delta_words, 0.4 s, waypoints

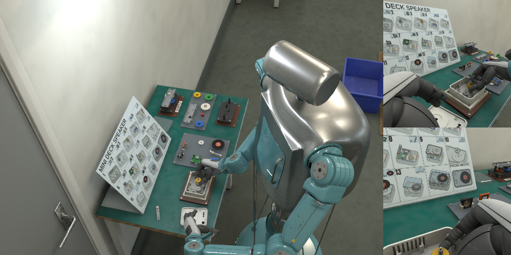R -58 1526 1050, -53 79 -30, -48 0 87, 9, tips 15 29 124, 16 62 125, 7 45 63. L -33 1440 795, 52 67 53, 71 0 -70, 96, tips 15 12 123, 21 -106 124, 4 -106 125. Base. Camera 2367, -4 75 66, 100 6 0

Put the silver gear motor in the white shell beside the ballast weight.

R right 0 open 1t500499500i500501500m500500500 L right 0 B500500500
